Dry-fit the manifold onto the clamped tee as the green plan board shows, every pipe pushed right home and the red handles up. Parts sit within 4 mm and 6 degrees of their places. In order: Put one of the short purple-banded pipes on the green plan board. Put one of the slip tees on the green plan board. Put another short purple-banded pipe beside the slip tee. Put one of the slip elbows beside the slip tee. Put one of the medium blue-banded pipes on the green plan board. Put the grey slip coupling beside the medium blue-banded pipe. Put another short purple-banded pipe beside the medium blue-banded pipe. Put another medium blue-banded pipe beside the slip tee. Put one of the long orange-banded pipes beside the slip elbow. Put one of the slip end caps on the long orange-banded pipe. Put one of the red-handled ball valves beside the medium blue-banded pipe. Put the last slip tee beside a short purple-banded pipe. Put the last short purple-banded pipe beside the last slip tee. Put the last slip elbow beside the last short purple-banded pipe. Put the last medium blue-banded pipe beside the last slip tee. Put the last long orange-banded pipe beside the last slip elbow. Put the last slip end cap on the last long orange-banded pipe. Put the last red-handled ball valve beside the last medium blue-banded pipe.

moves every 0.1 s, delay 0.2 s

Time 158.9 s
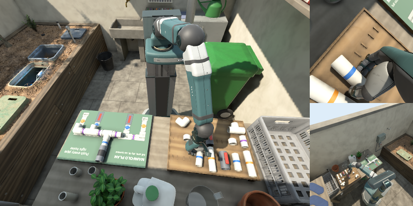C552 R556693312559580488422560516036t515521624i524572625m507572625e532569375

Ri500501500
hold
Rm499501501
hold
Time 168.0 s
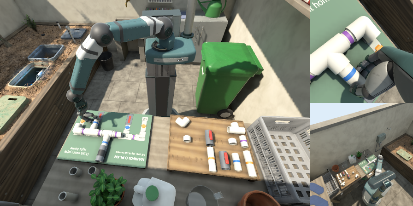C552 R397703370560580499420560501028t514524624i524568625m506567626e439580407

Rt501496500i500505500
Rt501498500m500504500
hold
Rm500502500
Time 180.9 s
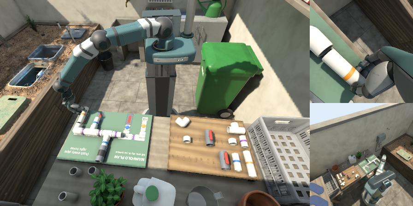C552 R372702386560580497420560503026t515527624i524568626m506568625e431593419

R500501496
R500499497i498488496m500490496
R499499497
hold
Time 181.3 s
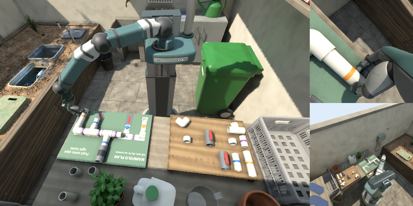C552 R372703383560580496420560505026t515527624i524568626m506568625e432596418

R499500498
R500501498
R500501498
R500500497
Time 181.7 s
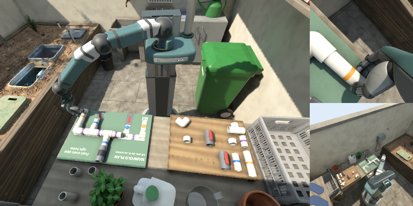C552 R371703382560580496420560505026t515526624i524568625m507567625e432597418

hold
hold
hold
R500500497
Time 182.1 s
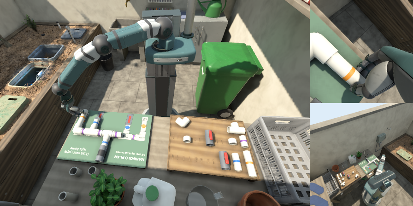C552 R371703381560580496420560505026t515526624i524568625m507567625e432598418

R500500494
R499500493
R499499493
R499500495
hold
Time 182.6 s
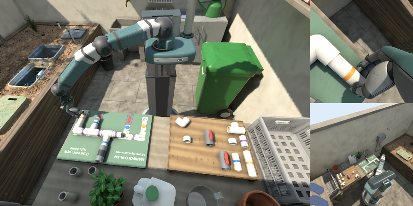C552 R371703380560580496420560505026t515526624i524568625m507567625e433599417

R500500499
R500499498
hold
hold
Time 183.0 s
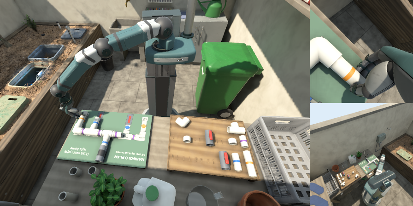C552 R371703378560580496420560505026t515526624i524568625m507567625e433601416

hold
Rt502511498i499495499m500495499
Rt499500500i500499500m500499500
R500500500t500498500i500502500m500502500
Rt500496500i500504500m500504500
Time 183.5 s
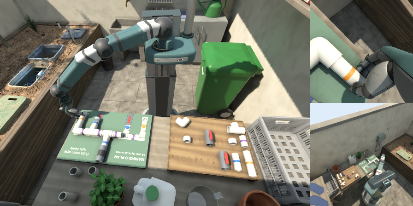C552 R371703378560580496420560505027t515526625i524568625m507567625e433601416

Rt500494500i500506500m500506500
Rm500506500
Rt500497500i500502500m500503500
hold
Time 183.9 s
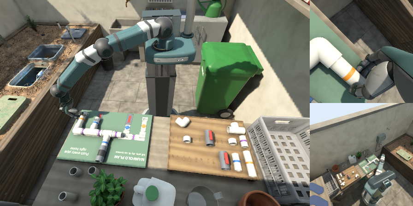C552 R371703378560580496420560505035t515522625i524572625m507571625e433601416

hold
R500499500
R499498500
R499497501
R498496501
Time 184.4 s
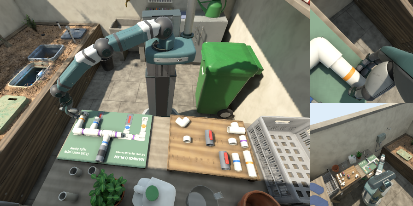C552 R371702378560580496420560505040t515519625i524574625m507574625e433601416

R496493500
R494489501
R493485503
R495483507
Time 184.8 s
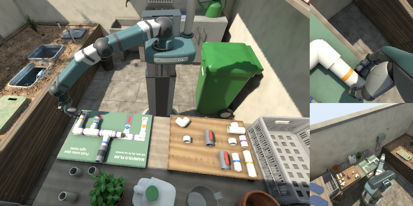C552 R370700378560580496420560505040t515519625i524574625m507574625e433601416

R498482510
R499485509
hold
hold
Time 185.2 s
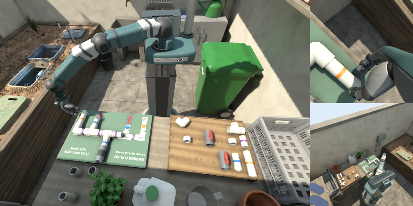C552 R368693381560580496420560505040t515519625i524574625m507574625e432595418

hold
hold
R506492499t500497500i500503500m500503500
R515486497
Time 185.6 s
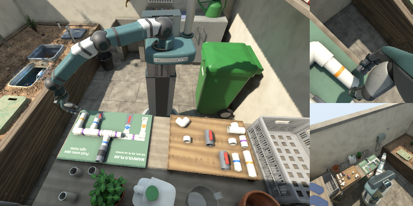C552 R368692382560580496420560505040t515519625i524574625m507574625e432593418

R530485493
R544488490
R555491488
R562493486
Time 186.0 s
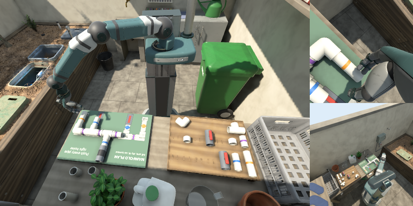C552 R376688380560580496420560505046t514516625i524577625m507577625e433582417

R564495486
R564495487
R564495487
R564495486500501499500
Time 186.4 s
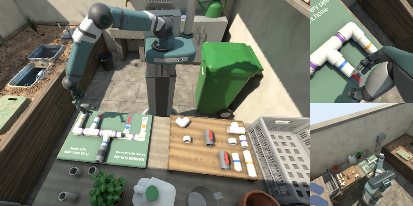C552 R402685374560580496420560505046t514516625i524577625m507577625e443562412

R564496486
R564496486
R564496486
R564495486
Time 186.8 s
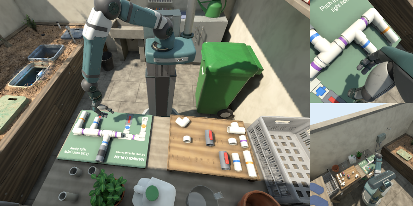C552 R428683368560580496420560505046t514516625i524577625m507577625e454550406

R563495486500501500500
R562495486
R563496486
R563496486
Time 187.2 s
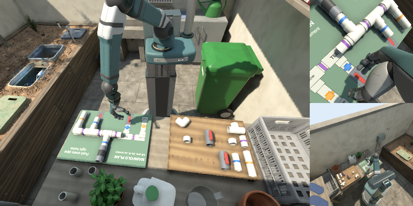C552 R455681363560580495420560506046t514516625i524577625m507577625e468543400

R564495486501501499500
R563495486
R563495486
R563496486500500500500
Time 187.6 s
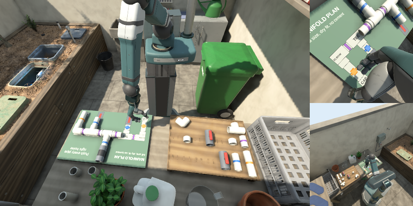C552 R482679357560580495420560507046t514516625i524577625m507577625e484539394

R563496485
R563495485500501500500
R563495485
R563495485
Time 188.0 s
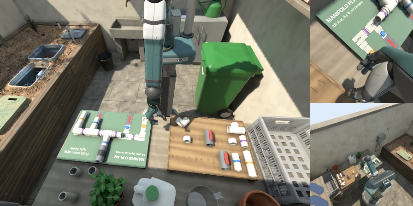C552 R508678351560580495420560507046t514516625i524577625m507577625e501537391

R563495485
R563495485
R563495485
R563496485500501500500
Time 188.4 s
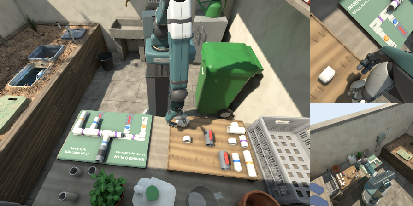C552 R535675346560580494420560508046t514516625i524577625m507577625e518538391

R563495485
R563495485
R563495486
R563496486
